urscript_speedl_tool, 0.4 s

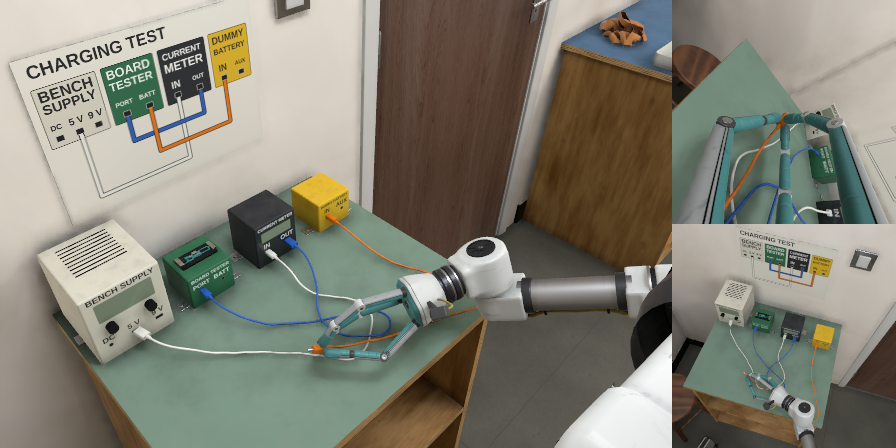R -23 723 578, -90 24 -36, -43 -49 76, 6, tips 0 -11 199, 5 3 198, -9 7 199. Camera 1593, -1 64 77, 100 1 0

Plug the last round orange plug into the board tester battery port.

speedl(in_tool([-0.042, 0.074, 0.053, -0.50, -0.42, 0.28]), a=5)
rq_move(255)
set_thumb([0.000, 0.000, 0.000])
set_index([0.000, 0.000, 0.000])
set_middle([0.000, 0.000, 0.000])
